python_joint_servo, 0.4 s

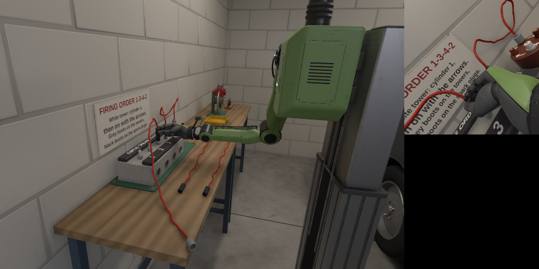R joints 0 22 88 -3 108, 597 -284 156, 81 58 -11, 58 -81 2, 10, tips 17 36 124, 26 58 126, 9 64 127, -10 43 56. Torso joints 746. Base. Camera 226 763 516, 15 -94 -32, -99 -17 3
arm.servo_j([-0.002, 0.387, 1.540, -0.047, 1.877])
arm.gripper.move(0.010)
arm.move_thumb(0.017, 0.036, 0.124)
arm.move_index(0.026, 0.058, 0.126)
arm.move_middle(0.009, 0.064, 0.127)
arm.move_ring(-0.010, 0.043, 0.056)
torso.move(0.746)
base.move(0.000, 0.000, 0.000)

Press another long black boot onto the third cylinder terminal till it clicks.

arm.servo_j([-0.002, 0.385, 1.512, -0.049, 1.873])
arm.gripper.move(0.000)
arm.move_thumb(0.018, 0.062, 0.113)
arm.move_index(0.021, 0.041, 0.120)
arm.move_middle(0.005, 0.044, 0.119)
torso.move(0.745)
